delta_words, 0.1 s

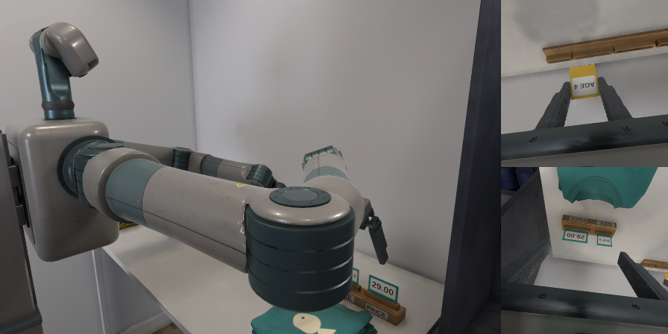R 242 363 708, 39 85 35, -67 0 74, 128. L 162 459 1182, 53 71 47, -66 0 75, 49. Base. Camera 582, 0 22 98, 100 2 0

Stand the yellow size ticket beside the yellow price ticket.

R right 0 tipaway 0 L left 37 up 6 away 30 tipaway 0 close 4 B500500500
